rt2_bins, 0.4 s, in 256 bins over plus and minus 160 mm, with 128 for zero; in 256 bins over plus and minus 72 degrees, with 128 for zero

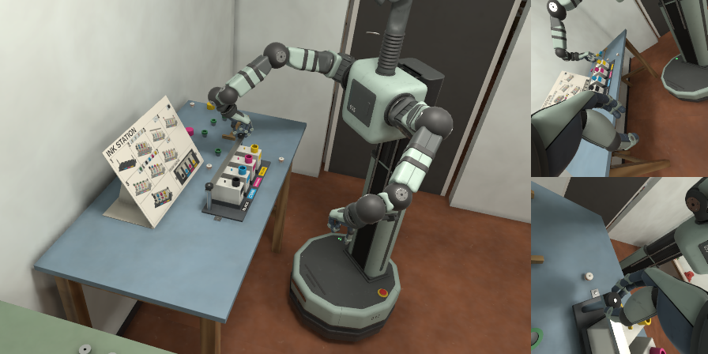R 471 -264 939, 0 -1 -100, -99 15 0, 24, tips 11 21 104, 20 57 106, 4 58 105, -9 36 47. L 454 429 1012, 0 0 -100, 0 100 0, 39, tips 13 -14 105, 20 -65 105, 5 -65 105, -8 -34 56. Base. Camera 1070 1144 1864, -37 -72 -59, -91 41 7

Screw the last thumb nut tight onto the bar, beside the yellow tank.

0 128 129 128 128 128 192 133 129 123 128 128 134 128 128 135 128 128 127 132 128 128 128 128 128 128 134 128 128 128 128 128 128 128 128 128 128 128 128 128 128 128
